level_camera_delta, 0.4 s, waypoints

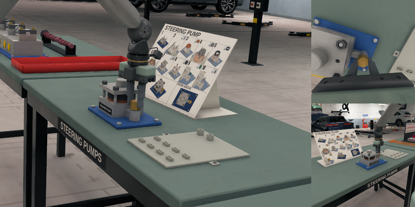R -34 397 1523, 0 100 0, 79 0 -61, 29. Base. Camera 460, 2 25 97, 100 -7 0

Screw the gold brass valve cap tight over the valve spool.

R502501500501606500471 B500500500
